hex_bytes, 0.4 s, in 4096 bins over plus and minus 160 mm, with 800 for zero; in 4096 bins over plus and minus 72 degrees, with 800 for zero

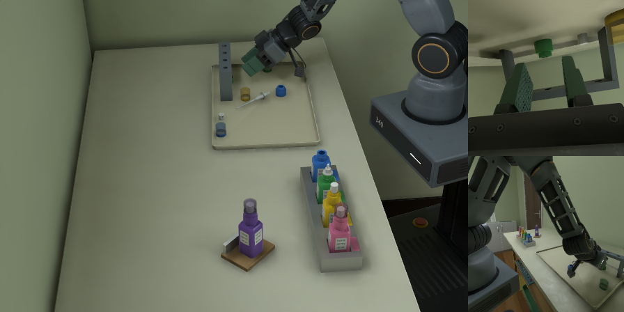R 10 1025 1837, -78 63 -4, 2 -5 -100, 38. Base. Camera 1082, -2 58 81, 100 3 0

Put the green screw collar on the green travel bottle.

78C7F49727B678178F976800800800
